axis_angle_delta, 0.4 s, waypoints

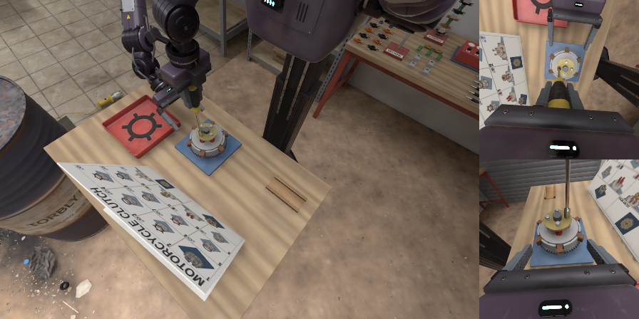R 340 -178 937, 0 84 -54, 100 0 0, 110. L 365 -95 1103, 0 0 -100, -100 -2 0, 29. Base. Camera 611 255 1539, -38 -28 -88, -65 76 4

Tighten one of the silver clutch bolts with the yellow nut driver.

right position: 0.0 0.0 0.0
left position: -0.2 0.1 0.0; rotation: 0.01 -0.01 -1.00 51.8; gripper: 0.0
base: 0.0 0.0 0.0
